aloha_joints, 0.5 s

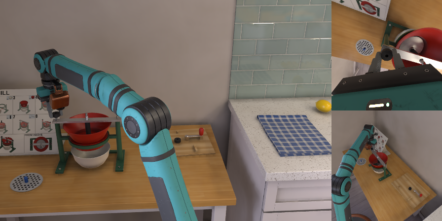R joints -33 18 70 0 91 -168, 712 427 244, 0 0 -100, 36 -93 0, 31. Camera -683 284 902, 88 -20 -44, -23 -97 0
[-0.581, 0.315, 1.227, -0.002, 1.595, -2.928, 0.28]

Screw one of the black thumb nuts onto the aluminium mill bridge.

[-0.583, 0.314, 1.244, -0.002, 1.578, -2.926, 0.19]
